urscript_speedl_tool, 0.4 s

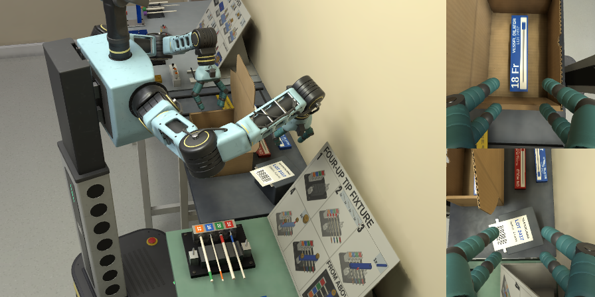R 201 925 1226, -9 91 42, 98 0 22, 51, tips 19 -34 131, 19 33 131, -19 33 131, -19 -33 131. L -23 1027 1529, 11 90 -41, -97 1 -24, 51, tips 19 34 131, 19 -33 131, -19 -33 131, -19 33 131. Base. Camera 1157, 1 62 78, 100 -2 0

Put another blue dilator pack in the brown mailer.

speedl(in_tool([0.000, 0.000, 0.000, 0.00, 0.00, 0.00]), a=5) # right
rq_move(139) # right
set_thumb([0.000, 0.000, 0.000]) # right
set_index([0.000, 0.000, 0.000]) # right
set_middle([0.000, 0.000, 0.000]) # right
set_ring([0.000, 0.000, 0.000]) # right
speedl(in_tool([-0.187, -0.051, -0.093, 0.01, -0.01, -0.03]), a=5) # left
rq_move(138) # left
set_thumb([0.000, 0.000, 0.000]) # left
set_index([0.000, 0.000, 0.000]) # left
set_middle([0.000, 0.000, 0.000]) # left
set_ring([0.000, 0.000, 0.000]) # left
set_base([0.000, 0.000, 0.000])
